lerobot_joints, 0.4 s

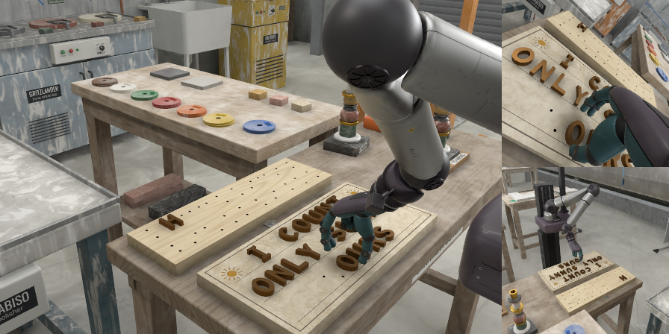R joints -58 69 -49 140 155 55 -117, 386 49 65, 0 0 -100, 100 10 0, 56, tips 15 11 125, 24 82 126, 7 82 126, -10 40 62, -22 39 55. Torso joints 766. Base. Camera -52 713 601, 66 -62 -43, -68 -73 1
{"j1.pos": -57.9, "j2.pos": 68.6, "j3.pos": -48.5, "j4.pos": 139.7, "j5.pos": 155.3, "j6.pos": 55.5, "j7.pos": -116.8, "grip.pos": 58, "thumb_x.pos": 14.6, "thumb_y.pos": 11.0, "thumb_z.pos": 124.7, "index_x.pos": 23.6, "index_y.pos": 81.6, "index_z.pos": 125.8, "middle_x.pos": 6.9, "middle_y.pos": 81.6, "middle_z.pos": 125.6, "ring_x.pos": -9.6, "ring_y.pos": 40.1, "ring_z.pos": 61.8, "little_x.pos": -21.6, "little_y.pos": 39.0, "little_z.pos": 55.5, "t1.pos": 766.4, "forward.pos": 0.0, "left.pos": 0.0, "turn_left.pos": 0.0}

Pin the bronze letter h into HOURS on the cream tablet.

{"j1.pos": -56.4, "j2.pos": 65.2, "j3.pos": -49.6, "j4.pos": 127.2, "j5.pos": 146.0, "j6.pos": 44.5, "j7.pos": -111.2, "grip.pos": 57, "thumb_x.pos": 14.6, "thumb_y.pos": 12.2, "thumb_z.pos": 124.7, "index_x.pos": 23.6, "index_y.pos": 82.0, "index_z.pos": 125.8, "middle_x.pos": 6.8, "middle_y.pos": 82.0, "middle_z.pos": 125.6, "ring_x.pos": -9.6, "ring_y.pos": 40.0, "ring_z.pos": 65.0, "little_x.pos": -21.3, "little_y.pos": 38.8, "little_z.pos": 59.4, "t1.pos": 766.4, "forward.pos": -0.1, "left.pos": 0.0, "turn_left.pos": 0.0}
